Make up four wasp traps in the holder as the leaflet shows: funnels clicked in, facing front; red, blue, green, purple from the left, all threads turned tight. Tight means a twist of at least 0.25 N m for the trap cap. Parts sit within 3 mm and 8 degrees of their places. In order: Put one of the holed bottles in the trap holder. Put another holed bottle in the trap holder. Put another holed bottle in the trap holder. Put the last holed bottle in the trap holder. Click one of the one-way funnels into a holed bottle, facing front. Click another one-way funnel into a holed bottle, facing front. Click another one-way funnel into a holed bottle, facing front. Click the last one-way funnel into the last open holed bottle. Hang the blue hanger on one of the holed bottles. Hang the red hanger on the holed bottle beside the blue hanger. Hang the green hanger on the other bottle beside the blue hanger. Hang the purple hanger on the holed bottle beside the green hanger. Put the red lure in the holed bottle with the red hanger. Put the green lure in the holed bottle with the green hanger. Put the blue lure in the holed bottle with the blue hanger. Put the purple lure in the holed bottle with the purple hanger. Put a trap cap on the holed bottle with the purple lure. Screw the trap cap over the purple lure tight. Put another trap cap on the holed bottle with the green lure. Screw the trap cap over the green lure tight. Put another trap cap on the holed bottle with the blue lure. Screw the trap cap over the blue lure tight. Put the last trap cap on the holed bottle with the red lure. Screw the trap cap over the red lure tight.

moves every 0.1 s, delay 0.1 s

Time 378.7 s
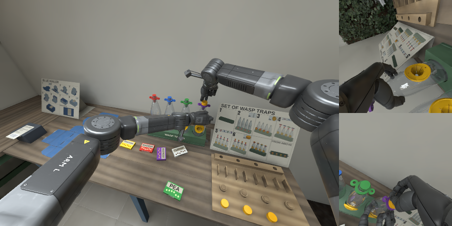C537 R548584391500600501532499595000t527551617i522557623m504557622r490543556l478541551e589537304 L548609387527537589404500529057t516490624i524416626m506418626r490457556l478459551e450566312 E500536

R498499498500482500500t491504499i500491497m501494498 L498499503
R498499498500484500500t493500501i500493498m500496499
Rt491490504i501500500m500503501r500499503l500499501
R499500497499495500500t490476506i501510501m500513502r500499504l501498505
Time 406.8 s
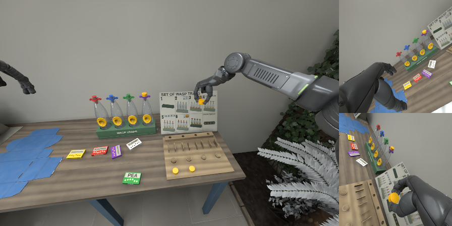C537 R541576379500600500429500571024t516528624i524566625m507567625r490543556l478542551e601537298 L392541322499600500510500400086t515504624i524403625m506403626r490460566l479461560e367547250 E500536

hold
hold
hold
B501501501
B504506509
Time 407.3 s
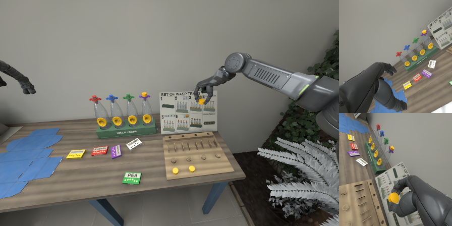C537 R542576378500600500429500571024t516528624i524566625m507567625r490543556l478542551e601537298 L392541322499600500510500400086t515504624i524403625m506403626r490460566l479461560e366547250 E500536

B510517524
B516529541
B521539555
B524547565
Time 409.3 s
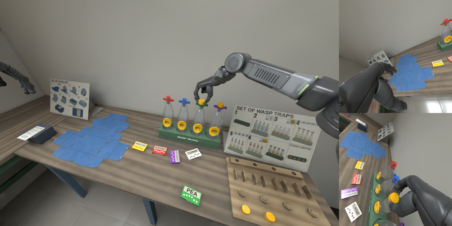C537 R542576378500600500429500571024t516528624i524566625m507567625r490543556l478542551e602537297 L392541322500600500510500401086t515504624i524403625m506403626r490460566l479461560e367547250 E500536

R507474525 L540514512508512507500
R508483537500499500500 L552521517510516509500
R509505539 L554521517510517509500
R509517531 L554521516510517508500
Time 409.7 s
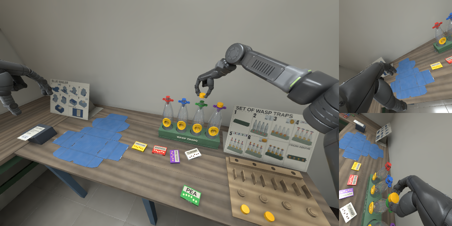C537 R543569387499600500429500570024t516528624i524566625m507567625r490543556l478542551e593536302 L403545326493599508498508400086t515504624i524403625m506403626r490460566l479461560e367548252 E500536

R507515519501500500500 L554520516511517508500
R505508507t500510498m500496499 L555520515511517508500
L555520514511517508500e507502521
L554520514511517508500e509501523
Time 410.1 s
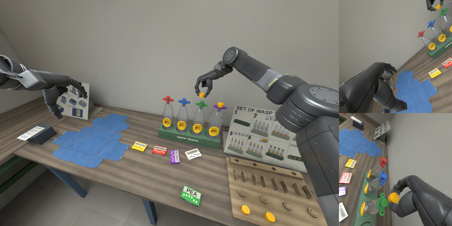C537 R546576395500600499428500570024t516528624i524566625m507567625r490543556l478542551e584540306 L423553333485596524474519405086t515504624i524403625m506403626r490460566l479461560e368549257 E500536

R501499499 L552520515511517508500
L552521516511517508500
L552521517510516508500
L553521516510516509500
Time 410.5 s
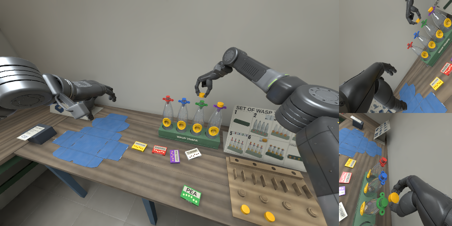C537 R546575395500600500428500570024t515528624i524567625m507568625r490543556l478542551e584540307 L442561340482590540452527417086t515504624i524403625m506403626r490460566l479461560e372550267 E500536

L552521515511517509500
L552521515511517508500
L552521515511517508500
L552521516511517508500e528513531
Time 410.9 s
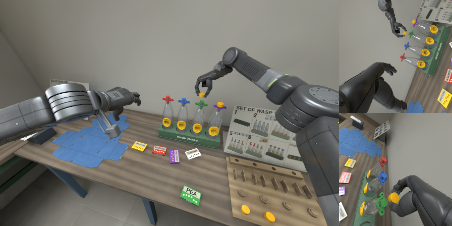C537 R546575395500600500428500570024t515528624i524567625m507568625r490543556l478542551e584540306 L462569347483581556432531434086t515504624i524403625m506403626r490460566l479461560e380554280 E500536

L551521516511517509500e529512529
L551522516511517508500e528513526
L550521516511517508500
L550522516511517508500
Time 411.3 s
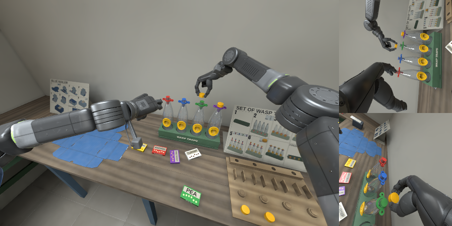C537 R546576395500600500428500570024t515528624i524567625m507568625r490543556l478542551e584540306 L481577354488571570416530455086t515504624i524403625m506403626r490460566l479461560e391559292 E500536

L550521516511516509500
L550522516510516509500
L550521517510517508500
L550521517510517508500e534506517
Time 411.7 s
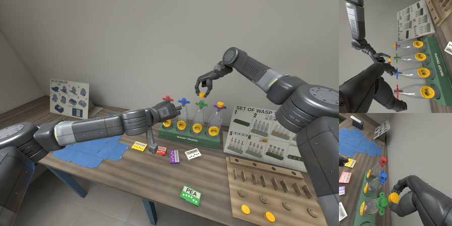C537 R546575395500600500428500570024t515528624i524567625m507568625r490543556l478542551e584540306 L501585361496560580405524478086t515504624i524403625m506403626r490460566l479461560e403565300 E500536

L549521517511517508500e536504516
L549520517511517508500
L549521517511517508500
L549521518511517508500
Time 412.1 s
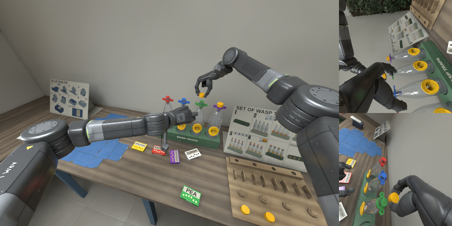C537 R546576395500600500428500570024t515528624i524567625m507568625r490543556l478542551e584540306 L520594368509548587401514502086t515504624i524403625m506403626r490460566l479461560e417567307 E500536

L546519517510516508500
L536514513508512506500
L523508509505508504500
L509503504
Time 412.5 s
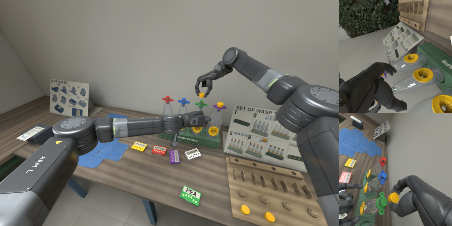C537 R546576395500600500428500570024t515528624i524567625m507568625r490543556l478542551e584540306 L538601374522539589403502524086t515504624i524403625m506403626r490460566l479461560e432566311 E500536

L501499501
L498498499
hold
hold
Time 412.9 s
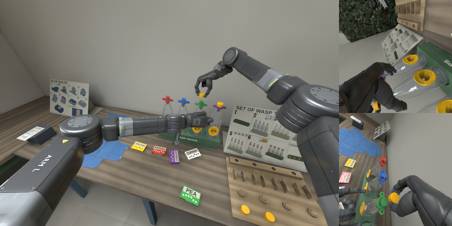C537 R545575395500600500428500570024t515528624i524567625m507568625r490543556l478542551e584540306 L541602375525537589404500527086t515504624i524403625m506403626r490460566l479461560e435566311 E500536

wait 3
R498498498
R497498497 L497498498
R497498497
hold
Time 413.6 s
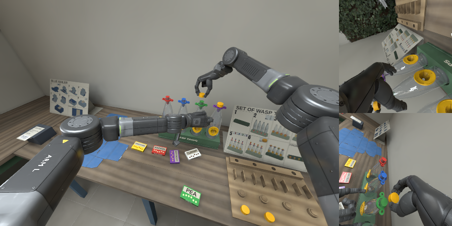C537 R545575395500600500428500570024t515528624i524567625m507568625r490543556l478542551e584540306 L541602375525538589404500527086t515504624i524403625m506403626r490460566l479461560e435566311 E500536

hold
L501506510500501500500
L503512521501502500500t500497500i500503500m500502499
L504515526t501495501i500504501m500501500
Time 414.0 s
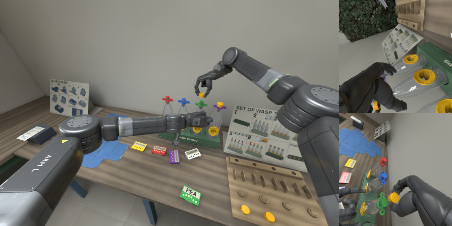C537 R545575395500600500428500570024t515528624i524567625m507568625r490543556l478542551e584540306 L541603376525538589404500527086t515504624i524403625m506403626r490460566l479461560e436566311 E500536

L505513522t501484501i499509501m500507500r500500498l500499498
L505510519500500500500t500499500i500501500m500502500r499500500l500499500
L504509516r500500501l500500501
L502504510r500500501
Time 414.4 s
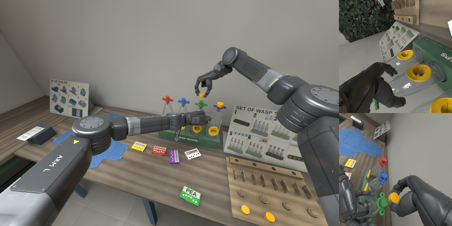C537 R545575395500600500428500570024t515528624i524567625m507568625r490543556l478542551e584540306 L543608386526537589404500528069t515493625i523410626m506408625r490460565l479461559e443567311 E500536

hold
hold
Lt500498500i500504500m500503500
L499499499t500492500i500510500m500509500
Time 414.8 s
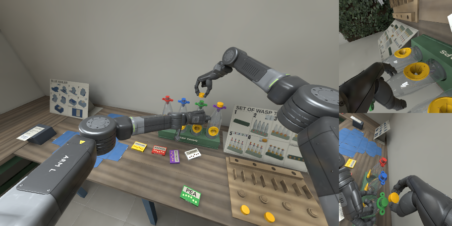C537 R545575395500600500428500570024t515528624i524567625m507568625r490543556l478542551e584540306 L544610389526537589404500528078t515500624i524407625m506406625r490460566l479461560e446567311 E500536

Lt500488500i500513500m500512500
Lt500489500i500513500m500512500
Lt500499500i500501500m500512500
Lt501494500i499503500m500501500l500500499
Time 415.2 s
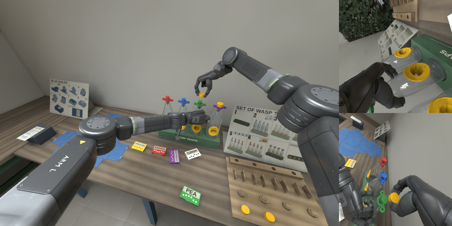C537 R545575395500600500428500570024t515528624i524567625m507568625r490543556l478542551e584540306 L544610389526537589404500528060t515492624i524416625m506418625r490460566l479461560e447567311 E500536

Lt501480499i499508500m500504499r500500497l500500498
Lt502468495i499514499m500508497l501500497
Lt502468494i499516498m500513496r500500497
Rt502509498 Lt503468494i499520497m499516496r500500497l501499497
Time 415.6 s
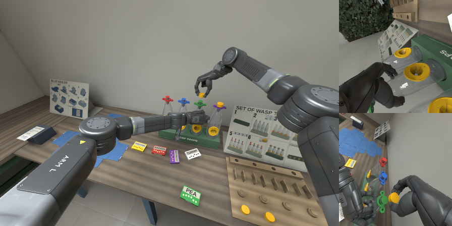C537 R545575395500600500428500570024t515528624i524567625m507568625r490543556l478542551e584540306 L544610389526537589404500528056t515489625i524417626m506419625r490460564l479461558e447567311 E500536

Lt503469494i499521497m499517496r500500497
Lr500500497l500500498
Rt500508498i500497499 Lt503469493r500500497l500500498
Rt500506498m499496499
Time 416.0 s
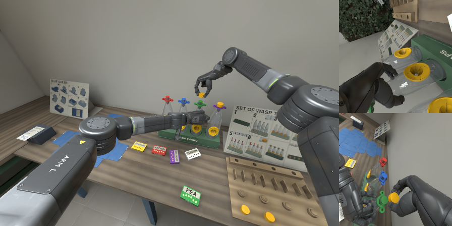C537 R545575395500600500428500570024t516528624i524567625m507568625r490543556l478542551e584540306 L544610389526537589404500528053t515488625i524419625m506421625r490460561l479460555e447567312 E500536

Rr500499501l501499501 Lt503468493i498518497r500499497l500499498
hold
R499499497501500501500m500497499
R499500495503500503500 Lr500499499l500499499
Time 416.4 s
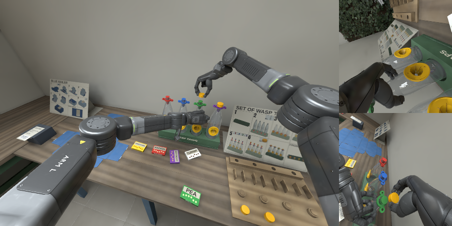C537 R545575395500600500428500570024t516528624i524567625m506567625r490542557l478541552e584540306 L544610389526537589404500528053t515488624i524419625m506421625r490459557l479460552e447567311 E500536

R500502493505500505500
R500502492506500505500e524504490
R500502492506500505500 Lr499499499l500499499
R499501492506500506500
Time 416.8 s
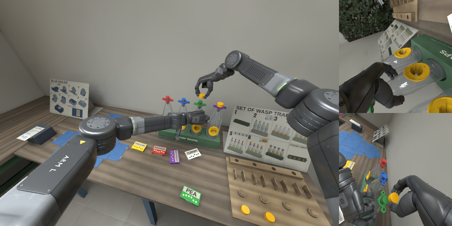C537 R545576393495600505429492570024t516528624i524567625m506568625r490542557l478541552e592542303 L544610389526537589404500528053t515488624i523419625m506421625r490458557l478459552e447567311 E500536

R499502492505500506500
R500502492505500506500
R500502492505500506500
R500502492506500506500
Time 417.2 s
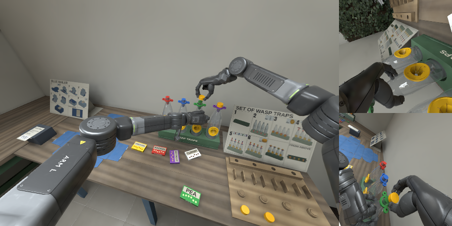C537 R545578391487598512430482569024t516528624i524567625m506568625r490542557l478541552e599544299 L544610389526537589404500528053t515488624i523419625m506421625r490458556l478458551e446568312 E500536

R499503493505500505500
R499504495503500503500
R498503497502500502500
R497503499
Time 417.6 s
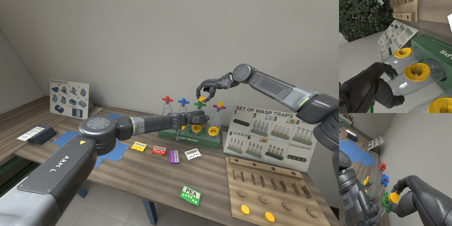C537 R545579389481596519431473567024t516528624i524567625m506568625r490542557l478541552e605548296 L544610389526537589404500528053t515488624i523419625m506421625r490458556l478458551e446568312 E500536

R496503501499500499500t499507499
R495501503497500497500
R495500503494500493500
R494500503490500489500
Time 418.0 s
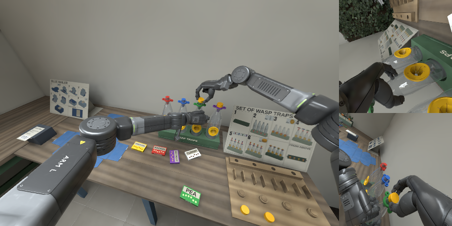C537 R544581390481597518431474568024t515528624i524567625m506568625r490542557l478541552e604548297 L544610389526537589404500528053t515488624i523419625m506421625r490458556l478458551e446568312 E500536

R495501502488500487500
R496501501489500488500
R498503500492500491500
R499504499495500495500
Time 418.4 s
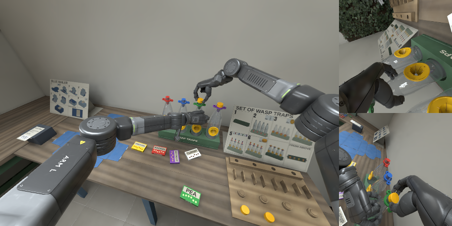C537 R543582391496600504429494570024t515528624i524567625m506568625r490542557l478541552e594544302 L544610389526537589404500528053t515488625i523419625m506421625r490458556l478458551e447568311 E500536

R500504498
R499502498500500499500
Lt502468493m500514497r500499500
hold
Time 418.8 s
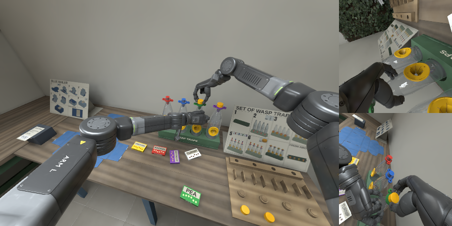C537 R544583390500600500428500570024t515528624i524567625m506568625r490542557l478541552e591543304 L544610389526537589404500528053t515488625i523419625m506421625r490458556l478458551e447568312 E500536

hold
R498500499500507500500t501512497i499495499m500494498
R498500500500515501500t502519494i498492498m500491497e504490496
R499500499500529500500t503521494i498491498m500490497
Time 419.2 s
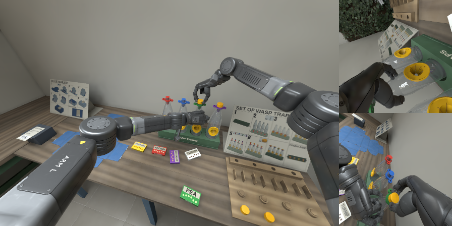C537 R543583391500600500430500571024t514528624i524566625m506567625r490542557l478541552e591543304 L544610389526537589404500528053t515488625i523419625m506421625r490457556l478458551e447568312 E500536

R499500499500540500500t504523492i498491497m500489496r500501499l500501499
R499500498500547500500t504525491i498489497m500488496
R498500499500549500500
R498500499500551500500
